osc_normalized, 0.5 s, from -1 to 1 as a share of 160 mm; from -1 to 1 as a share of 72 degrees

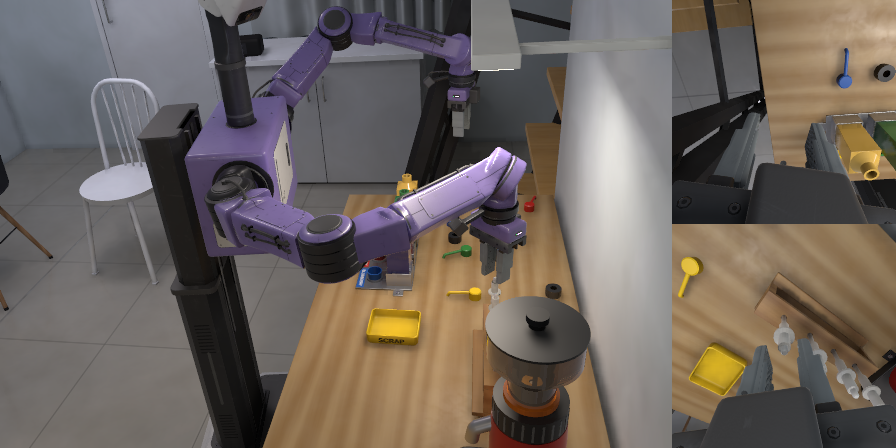R 559 -292 190, 0 0 -100, 62 -79 0, 27. L 570 320 232, 0 0 -100, -39 -92 0, 46. Base. Camera 370 -1279 905, -9 86 -51, 99 5 -10

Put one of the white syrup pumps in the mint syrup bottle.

[0.004, -0.002, -0.119, 0.000, 0.000, 0.000, 0.62, 0.000, 0.000, 0.000, 0.000, 0.000, 0.000, 0.02, 0.000, 0.000, 0.000]
